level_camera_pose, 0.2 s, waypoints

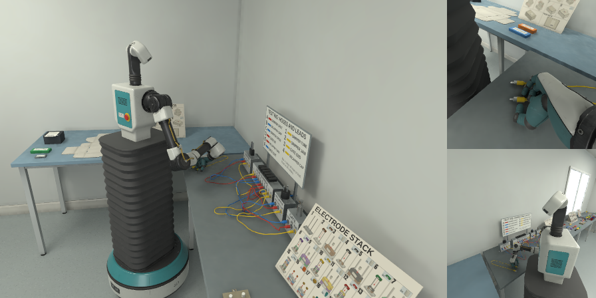R -140 845 1735, -38 91 -19, -44 0 90, 12, tips 17 28 106, 17 66 108, 6 43 74, -10 40 66, -21 39 60. Base. Camera 846, 1 37 93, 100 -4 0
R465711684462591481456500590012t500500500i500500500m500500500r500500500l500500500 B500500500

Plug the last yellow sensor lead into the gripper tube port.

R465713684462591481456500590012m500500499r500500499l500501499
